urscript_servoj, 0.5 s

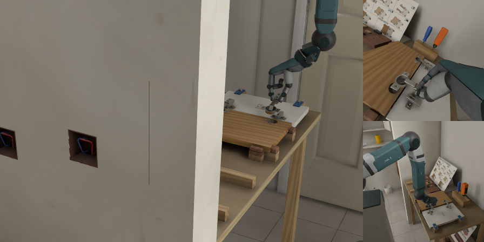R joints 70 64 118 -41 24, 250 -437 106, 26 1 -97, 2 -100 0, 4, tips 16 33 124, 16 59 126, 6 45 63. Torso joints 921. Base. Camera 1977 166 825, -80 -44 -41, -49 87 2
servoj([1.2163, 1.1198, 2.0557, -0.7205, 0.4199])
rq_move(244)
set_thumb([0.016, 0.033, 0.124])
set_index([0.016, 0.059, 0.126])
set_middle([0.006, 0.045, 0.063])
set_torso([0.921])
set_base([0.000, 0.000, 0.0000])

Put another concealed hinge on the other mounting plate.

servoj([1.2205, 1.1186, 2.0575, -0.7211, 0.4173])
rq_move(255)
set_thumb([0.017, 0.050, 0.118])
set_index([0.019, 0.039, 0.119])
set_middle([0.006, 0.044, 0.063])
set_base([-0.019, 0.000, -0.0002])
